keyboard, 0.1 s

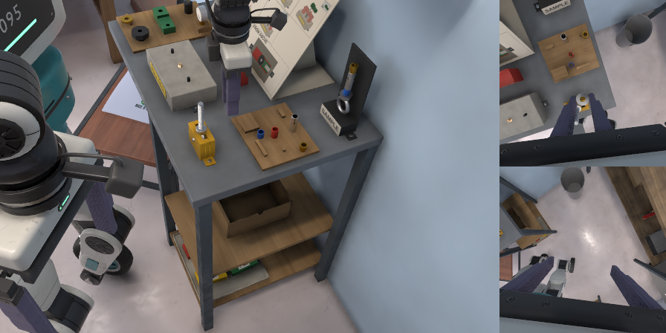R -165 497 242, 0 100 0, -26 0 -97, 128. L -2 676 720, 1 100 -1, 24 -1 -97, 29. Base. Camera 831, 4 77 63, 100 -6 0

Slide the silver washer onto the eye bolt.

L> a18 r2 w3 x5
